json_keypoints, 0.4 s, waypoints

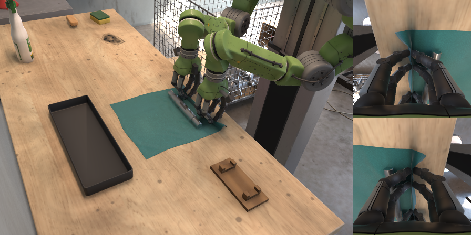R 359 -80 17, 0 0 -100, -100 0 0, 1, tips 18 -8 148, 18 8 148, -18 6 148, -18 -10 148. L 359 69 18, 0 0 -100, 100 0 0, 0, tips 18 4 148, 18 -12 148, -18 -7 149, -18 9 149. Base. Camera 874 681 661, -41 -65 -64, -87 50 6
{"right": {"points": [359.1, -80.4, 136.9, 369.6, -80.3, 17.0, 348.9, -80.2, 16.9], "thumb": [18.5, -8.4, 148.1], "index": [18.4, 8.3, 148.4], "middle": [-18.4, 6.3, 147.9], "ring": [-18.4, -9.9, 147.8]}, "left": {"points": [359.2, 69.2, 137.7, 369.1, 68.9, 17.7, 349.1, 69.0, 17.7], "thumb": [18.4, 4.0, 148.3], "index": [18.4, -11.8, 148.3], "middle": [-18.4, -7.1, 149.0], "ring": [-18.4, 8.9, 148.6]}, "base": [0.0, 0.0, 0.000]}

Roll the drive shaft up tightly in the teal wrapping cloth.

{"right": {"points": [365.8, -81.1, 153.4, 375.8, -80.5, 33.4, 355.8, -80.4, 33.4], "thumb": [18.5, 0.8, 144.1], "index": [18.4, -4.2, 142.3], "middle": [-18.4, -6.3, 142.7], "ring": [-18.4, 2.7, 142.5]}, "left": {"points": [365.9, 68.5, 154.7, 376.2, 68.9, 34.7, 355.9, 68.8, 34.7], "thumb": [18.4, -27.5, 126.0], "index": [18.4, 32.2, 116.9], "middle": [-18.4, 36.4, 115.6], "ring": [-18.4, -34.3, 116.4]}, "base": [-0.8, 0.5, -0.001]}
